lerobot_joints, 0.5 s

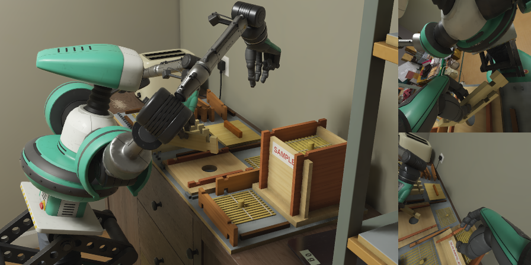R joints 11 133 44 83 140 -82 -8, 497 -248 379, -1 0 -100, 82 57 0, 31, tips 15 24 124, 24 70 125, 6 69 125, -10 40 66, -21 39 59. L joints 115 35 -71 108 129 -88 -68, 398 3 140, 14 -11 -98, 81 58 5, 7, tips 15 -35 124, 23 -58 127, 5 -57 126, -10 -40 66, -21 -39 60. Torso joints 98. Base. Camera -234 -1419 842, 39 82 -41, 90 -43 0
{"right_j1.pos": 10.5, "right_j2.pos": 132.8, "right_j3.pos": 44.4, "right_j4.pos": 82.6, "right_j5.pos": 140.4, "right_j6.pos": -82.0, "right_j7.pos": -8.1, "right_grip.pos": 32, "right_thumb_x.pos": 15.0, "right_thumb_y.pos": 23.8, "right_thumb_z.pos": 124.3, "right_index_x.pos": 23.6, "right_index_y.pos": 70.0, "right_index_z.pos": 125.5, "right_middle_x.pos": 5.9, "right_middle_y.pos": 69.3, "right_middle_z.pos": 125.3, "right_ring_x.pos": -10.1, "right_ring_y.pos": 39.9, "right_ring_z.pos": 66.0, "right_little_x.pos": -21.0, "right_little_y.pos": 39.0, "right_little_z.pos": 59.3, "left_j1.pos": 114.9, "left_j2.pos": 34.6, "left_j3.pos": -71.1, "left_j4.pos": 107.7, "left_j5.pos": 129.4, "left_j6.pos": -87.7, "left_j7.pos": -67.8, "left_grip.pos": 8, "left_thumb_x.pos": 15.0, "left_thumb_y.pos": -35.0, "left_thumb_z.pos": 124.1, "left_index_x.pos": 23.0, "left_index_y.pos": -57.6, "left_index_z.pos": 126.8, "left_middle_x.pos": 5.0, "left_middle_y.pos": -57.3, "left_middle_z.pos": 125.9, "left_ring_x.pos": -10.0, "left_ring_y.pos": -40.1, "left_ring_z.pos": 66.2, "left_little_x.pos": -20.9, "left_little_y.pos": -39.0, "left_little_z.pos": 59.8, "t1.pos": 98.1, "forward.pos": 0.0, "left.pos": 0.0, "turn_left.pos": 0.0}

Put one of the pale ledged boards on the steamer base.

{"right_j1.pos": 10.5, "right_j2.pos": 132.8, "right_j3.pos": 44.4, "right_j4.pos": 82.6, "right_j5.pos": 140.4, "right_j6.pos": -82.1, "right_j7.pos": -8.1, "right_grip.pos": 32, "right_thumb_x.pos": 15.1, "right_thumb_y.pos": 23.7, "right_thumb_z.pos": 124.3, "right_index_x.pos": 23.6, "right_index_y.pos": 70.1, "right_index_z.pos": 125.5, "right_middle_x.pos": 5.9, "right_middle_y.pos": 69.4, "right_middle_z.pos": 125.4, "right_ring_x.pos": -10.3, "right_ring_y.pos": 40.1, "right_ring_z.pos": 65.5, "right_little_x.pos": -20.6, "right_little_y.pos": 39.0, "right_little_z.pos": 59.2, "left_j1.pos": 114.8, "left_j2.pos": 20.9, "left_j3.pos": -70.9, "left_j4.pos": 98.4, "left_j5.pos": 132.6, "left_j6.pos": -96.4, "left_j7.pos": -81.5, "left_grip.pos": 0, "left_thumb_x.pos": 16.3, "left_thumb_y.pos": -46.6, "left_thumb_z.pos": 120.3, "left_index_x.pos": 22.1, "left_index_y.pos": -51.6, "left_index_z.pos": 124.9, "left_middle_x.pos": 5.6, "left_middle_y.pos": -51.6, "left_middle_z.pos": 122.9, "left_ring_x.pos": -10.1, "left_ring_y.pos": -40.9, "left_ring_z.pos": 66.2, "left_little_x.pos": -20.5, "left_little_y.pos": -39.1, "left_little_z.pos": 59.9, "t1.pos": 98.1, "forward.pos": -0.1, "left.pos": 0.0, "turn_left.pos": 0.0}
